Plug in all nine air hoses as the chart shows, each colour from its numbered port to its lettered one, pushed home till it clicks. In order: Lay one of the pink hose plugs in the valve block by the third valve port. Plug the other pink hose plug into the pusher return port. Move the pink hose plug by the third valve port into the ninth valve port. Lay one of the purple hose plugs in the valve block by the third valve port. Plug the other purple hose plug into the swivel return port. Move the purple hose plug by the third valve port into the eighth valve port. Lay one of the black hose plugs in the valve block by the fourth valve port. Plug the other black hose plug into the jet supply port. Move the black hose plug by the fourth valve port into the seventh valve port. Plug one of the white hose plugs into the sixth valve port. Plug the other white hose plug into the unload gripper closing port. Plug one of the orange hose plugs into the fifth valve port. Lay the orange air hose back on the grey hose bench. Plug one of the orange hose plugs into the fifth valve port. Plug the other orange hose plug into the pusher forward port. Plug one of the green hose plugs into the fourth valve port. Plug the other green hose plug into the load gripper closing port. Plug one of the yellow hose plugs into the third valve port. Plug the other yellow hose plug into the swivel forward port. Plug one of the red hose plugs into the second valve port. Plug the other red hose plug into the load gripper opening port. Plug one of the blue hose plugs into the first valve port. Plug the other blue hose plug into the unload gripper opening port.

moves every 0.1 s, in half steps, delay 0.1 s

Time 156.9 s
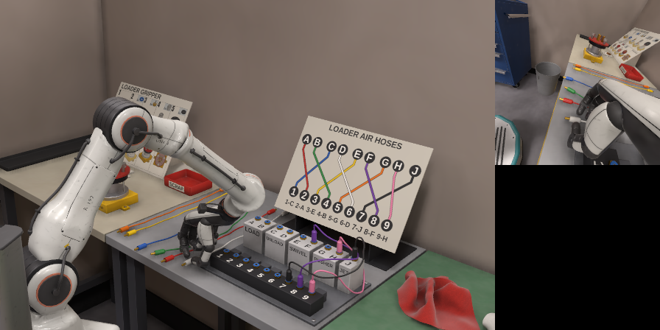C522 R465724626477596485445499583008t524546655i525588657m509562605r486557594l470555584e437604559

R498508498
R500506498
R500506500
R500506500
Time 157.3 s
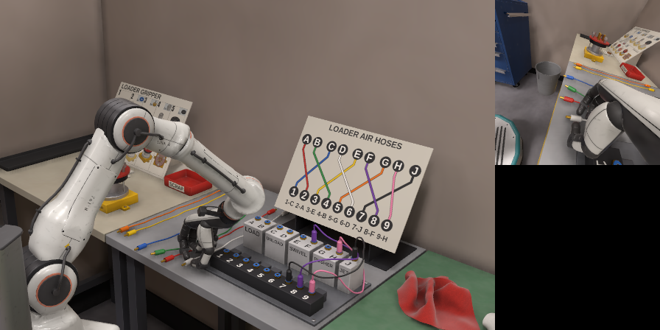C522 R465725626477596485445499583008t525546655i525588657m509562605r486557594l470555584e437604560

R500496498t499499500
hold
hold
hold
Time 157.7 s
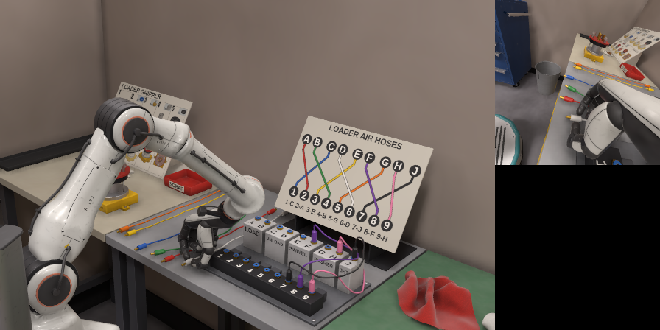C522 R465725626477596485445499583008t525546655i525588657m509562605r486557594l470555584e437604559

hold
Rt499500500
Rt499505500i500495500
hold
Ri500495500
Rt500503500i501495500
Ri501495500
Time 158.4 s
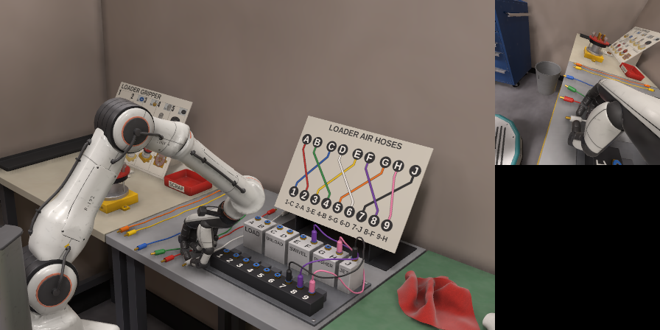C522 R465725626477596485445499583002t525550655i525583657m509562605r486557594l470555584e437604559

Rt500501499i501497498
Rt501511494i502489493m500500497r500501497l500501497
Rt501514492i502486491m500499495r500500496l501500496
Rt501509496i501491496r500500496l501501496
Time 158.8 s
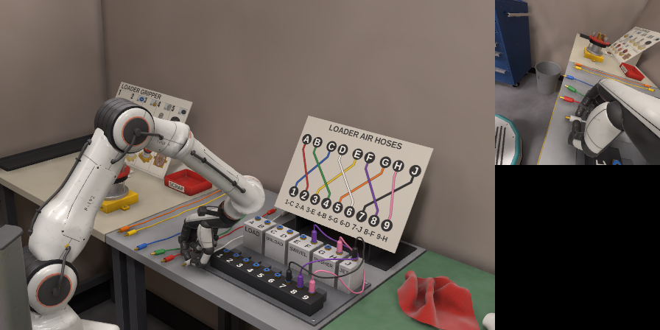C522 R465725626477596485445499583000t525552654i527580655m509562603r486558592l470556583e437604559

R498498500t501510496i502490496m500500495r500500496l501501496
R498496500m500500495r500500496
Rm500500496r500501496l500501497
R496484500m500500496r500501496l500501497
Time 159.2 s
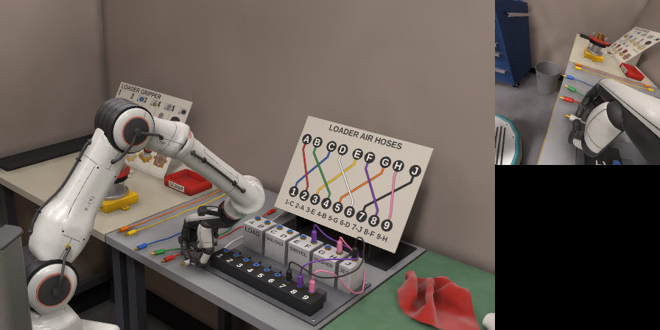C522 R465725626477596485445499583000t525552654i527579656m509561597r486557587l470557578e437604559

R490458502m500500496r500501496l500501497
R476430506500502496500
R458412511500506492500m500501496r499501497l500501497
R442404515500508488500t501513493i502488493
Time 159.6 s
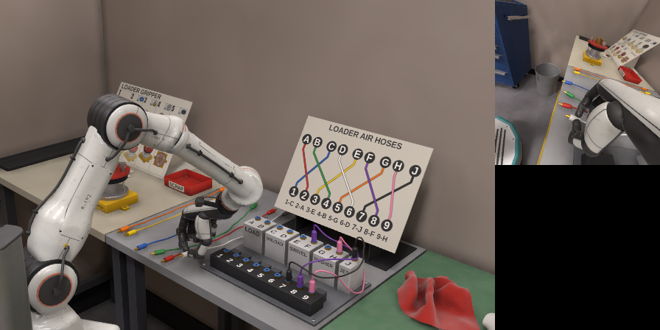C522 R462714627479597486446500584000t525552654i527579656m509561592r486558583l470558575e428598554

R426398521500510484500t501516492i502486492m500502498r499502498l500501498
R420400523498512482500t502518490i503483490m500502499
R416404525500512482500t502520489i503481489r500502499
R416408525500512480500t503523487i505479487
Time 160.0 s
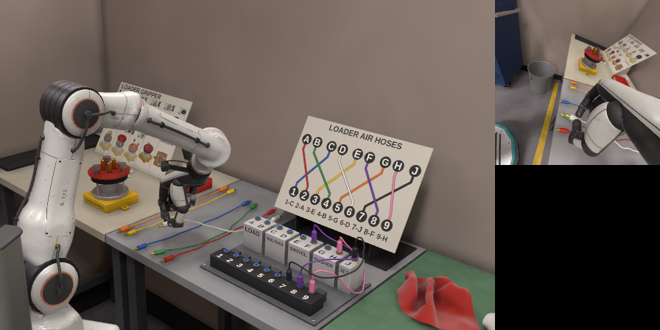C522 R447693632490599486454508588000t525552654i526579656m509564589r485560580l469559572e407589540

R420416523500512480500t503524486i505478485r500501499
R422422523502514480500
R422424523502514480500i505478486
R424428523500512482500
